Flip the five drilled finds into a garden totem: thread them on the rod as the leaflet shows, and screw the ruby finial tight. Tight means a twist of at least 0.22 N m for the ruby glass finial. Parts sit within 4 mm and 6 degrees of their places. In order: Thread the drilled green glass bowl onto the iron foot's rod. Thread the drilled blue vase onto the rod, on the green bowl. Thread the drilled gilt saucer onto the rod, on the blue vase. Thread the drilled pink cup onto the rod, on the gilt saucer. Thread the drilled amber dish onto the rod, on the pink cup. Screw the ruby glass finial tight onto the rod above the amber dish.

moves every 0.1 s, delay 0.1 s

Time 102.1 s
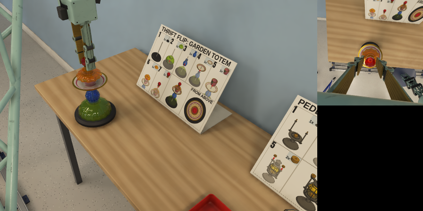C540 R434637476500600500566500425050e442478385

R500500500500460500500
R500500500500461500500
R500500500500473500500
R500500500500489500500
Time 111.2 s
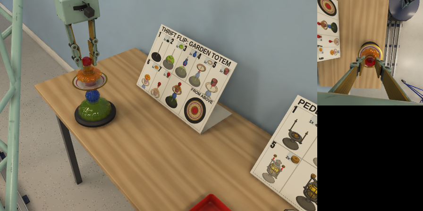C540 R434638476500600500417500444038e443478385

R500500500500535500500
R500500500500540500500
R500500500500539500500
R500500500500539500500
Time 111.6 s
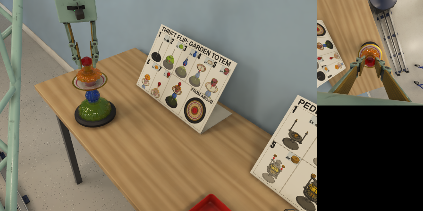C540 R434638476500600500400500490038e443478385

R500500500500540500500
R500500500500540500500
R500500500500540500500
R500500500500540500500
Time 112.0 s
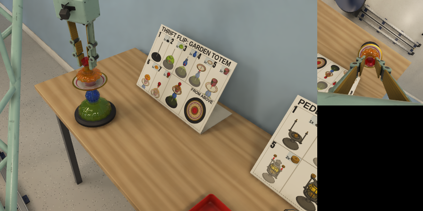C540 R434638476500600500413500549038e442478385

R500500500500539500500
R500500500500539500500
R500500500500538500500
R500500500500531500500
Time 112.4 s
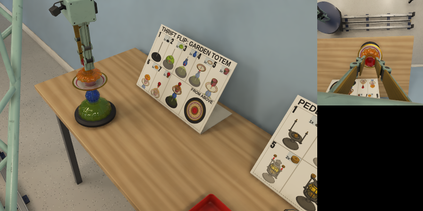C540 R434638476500600500457500590038e442478385

R500500500500524500500
R500500500500521500500
R500500500500521500500
R500500500500521500500
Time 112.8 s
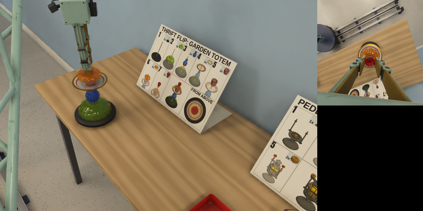C540 R434638476500600500493500600038e442478385

R500500500500521500500
R500500500500521500500
R500500500500521500500
R500500500500521500500
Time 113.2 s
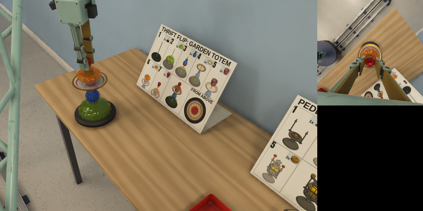C540 R434638476500600500524500597038e442478385

R500500500500520500500
R500500500500513500500
hold
hold
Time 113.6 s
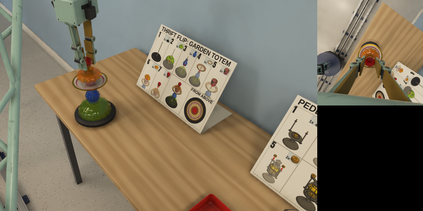C540 R434638476500600500544500590038e442478385

R500500500500502500518
hold
hold
R500500500500501500500
hold
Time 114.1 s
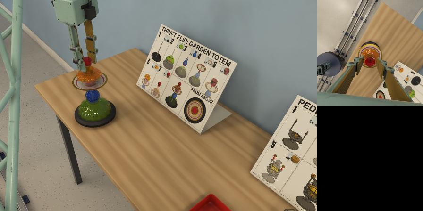C540 R434638476500600500545500589056e442478385

hold
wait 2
R500494500
R500487500
R500475500
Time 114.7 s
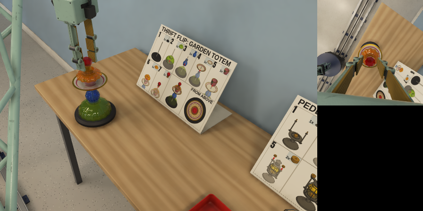C540 R434636476500600500545500589056e442477385

R500465501501500501512
R501460499506500504500
R503461496511500507524
R507469487514500509500
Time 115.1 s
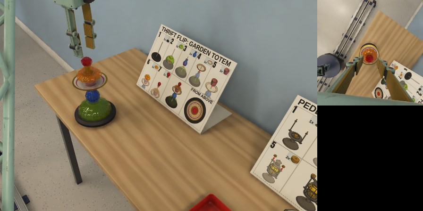C540 R435621476497600507545496589056e444469377

R510478480515500509534
R512484479514500509500
R511485480512500508540
R511488483510500506500
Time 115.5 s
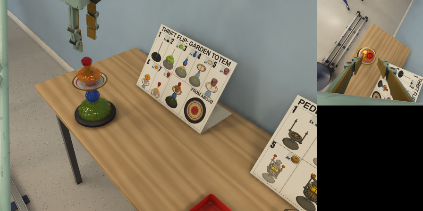C540 R439611468484595528547482587071e452453359

R510489484508500505522
R508490486505500504500
R507492489503499503500
R505494492502499502500
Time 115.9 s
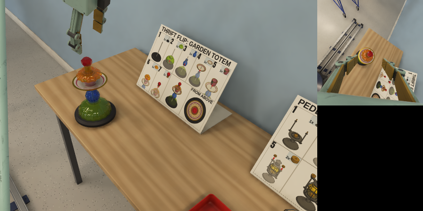C540 R443606461478589539548475584100e457445348

R503497494
R501499496500500501500
hold
R501500500
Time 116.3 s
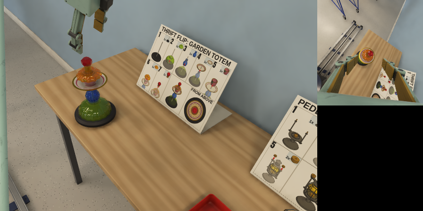C540 R444605459477588541549474583100e459444345

hold
hold
hold
hold
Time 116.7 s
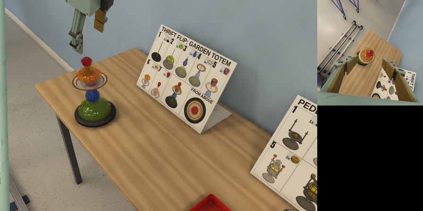C540 R444605459476588541549474584100e459444345

hold
hold
hold
hold
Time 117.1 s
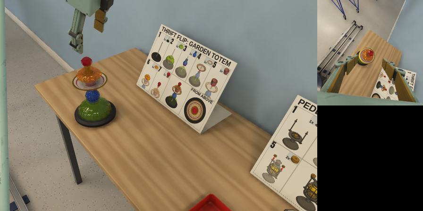C540 R444605459476588541549474584100e459444345

hold
hold
hold
hold
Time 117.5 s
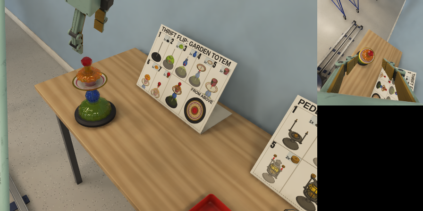C540 R444605459476588541549474584100e459444345

done
